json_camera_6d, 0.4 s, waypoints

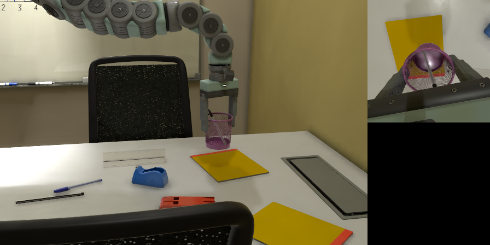R 108 8 1269, 0 95 30, -88 15 -46, 89. Base. Camera 535, 0 -95 -31
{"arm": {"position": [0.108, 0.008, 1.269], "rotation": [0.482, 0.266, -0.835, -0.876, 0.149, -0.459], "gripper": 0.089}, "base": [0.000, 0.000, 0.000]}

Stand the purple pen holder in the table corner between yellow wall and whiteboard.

{"arm": {"position": [0.108, 0.007, 1.269], "rotation": [0.482, 0.266, -0.835, -0.876, 0.149, -0.458], "gripper": 0.084}, "base": [-0.061, 0.109, 0.000]}
